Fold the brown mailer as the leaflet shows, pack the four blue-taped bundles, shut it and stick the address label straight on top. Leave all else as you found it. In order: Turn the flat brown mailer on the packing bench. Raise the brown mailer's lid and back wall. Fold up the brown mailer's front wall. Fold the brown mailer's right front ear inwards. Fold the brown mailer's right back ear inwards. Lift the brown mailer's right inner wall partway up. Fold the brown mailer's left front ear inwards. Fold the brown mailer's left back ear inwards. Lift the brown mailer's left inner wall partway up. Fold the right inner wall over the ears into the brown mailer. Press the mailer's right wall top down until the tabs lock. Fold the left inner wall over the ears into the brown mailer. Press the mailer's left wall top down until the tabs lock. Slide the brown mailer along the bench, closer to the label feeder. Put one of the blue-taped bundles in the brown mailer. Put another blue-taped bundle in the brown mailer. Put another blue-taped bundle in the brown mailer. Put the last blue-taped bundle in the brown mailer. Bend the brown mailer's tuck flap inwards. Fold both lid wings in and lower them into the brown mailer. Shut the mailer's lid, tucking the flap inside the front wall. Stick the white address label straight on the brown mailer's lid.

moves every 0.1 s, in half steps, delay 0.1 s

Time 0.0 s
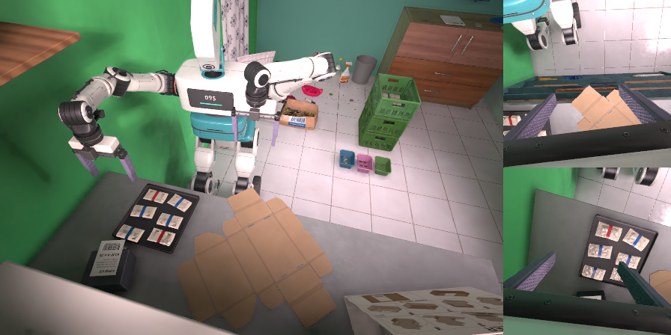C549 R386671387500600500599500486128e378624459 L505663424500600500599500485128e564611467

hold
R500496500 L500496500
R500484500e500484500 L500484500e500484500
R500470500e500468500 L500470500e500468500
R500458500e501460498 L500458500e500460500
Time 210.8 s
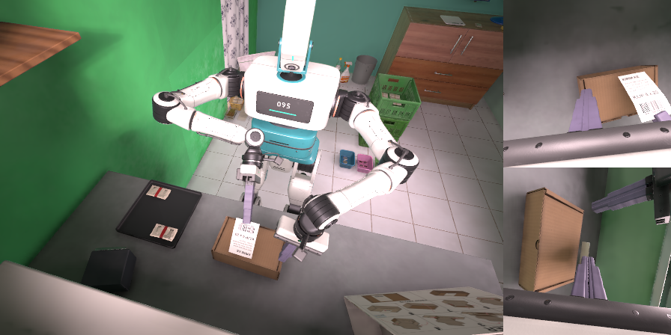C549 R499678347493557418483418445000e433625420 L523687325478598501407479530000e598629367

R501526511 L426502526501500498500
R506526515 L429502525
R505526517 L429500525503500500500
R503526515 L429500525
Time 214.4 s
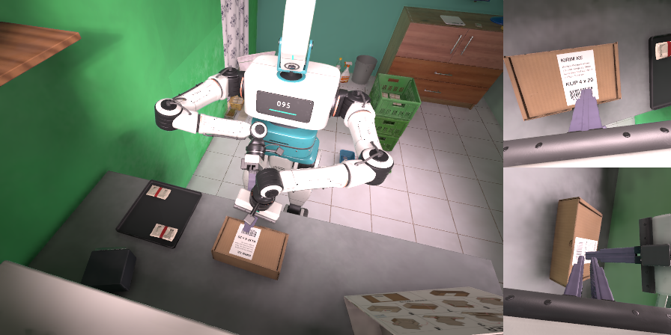C549 R502682366493557418483418445013e433626420 L499694353479598502407479530000e587631367

R499480504e500480503 L500534503e500510500
L500524500
L500510500
L500504500
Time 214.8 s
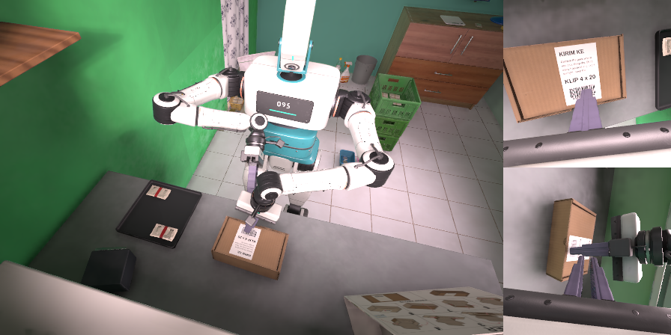C549 R502677367493557418483418445013e433624420 L499700353479598503407479530000e587633367

hold
hold
L500486500
L506468499501498498540
L533454490498498499540
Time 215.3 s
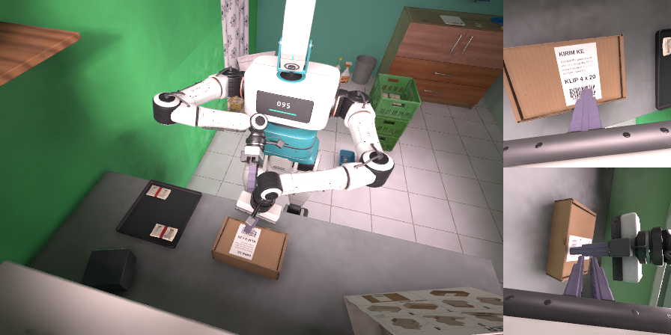C549 R502677367492557418483418445013e433624420 L499698354479598503407479530000e587631367

R497498500500500500540 L563450481494500498540
R483486505500500500540 L580448479494500498540
R466472511500500500540 L580448479495500496540
R456466514500500500540 L579448478495500496540
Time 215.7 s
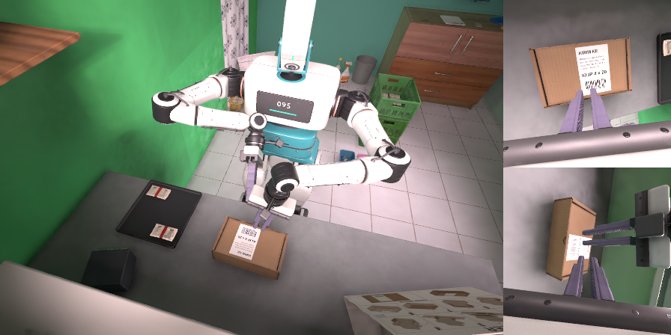C549 R499675367493557418483418445021e429622424 L513687350480598499406482530036e602625367

R459468513500500500528 L579450478495500496526
R477480507 L579450478495500496500
R492494501 L575454480495500496500
R498500499 L546472488
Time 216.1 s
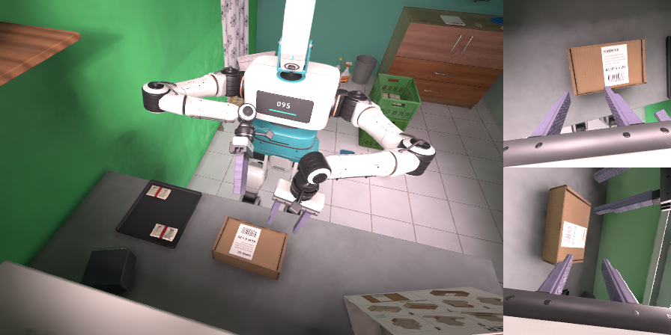C549 R492670370493556418483418445060e423620431 L530675345482598495406485531070e615621370

L514490496
hold
hold
hold
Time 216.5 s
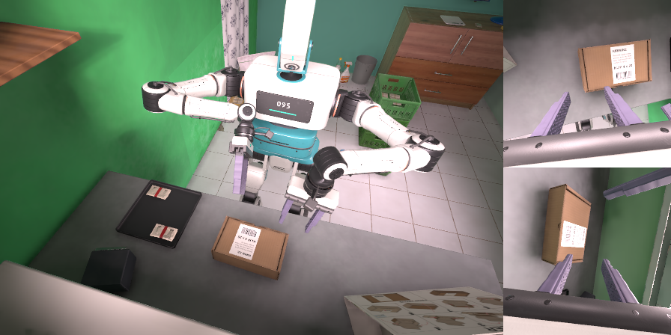C549 R492670369493557418483418445060e423620431 L534673344483598494406486531070e616621371

hold
hold
hold
hold
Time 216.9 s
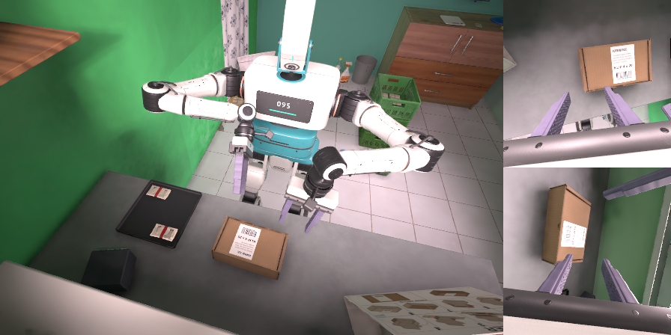C549 R492670369492556418483418445060e423620431 L534673344483598494406486531070e616621371

hold
hold
hold
hold
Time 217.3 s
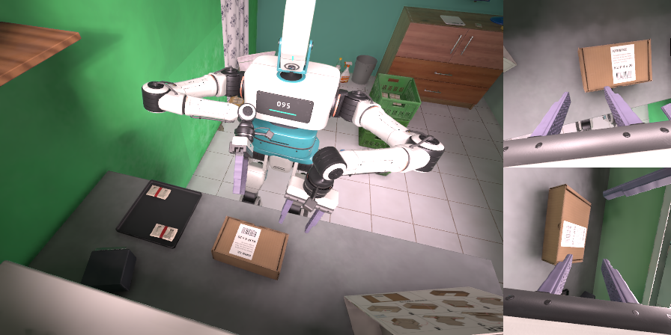C549 R492670369493556418483418445060e423620431 L534673344483598494406486531070e616621371

done
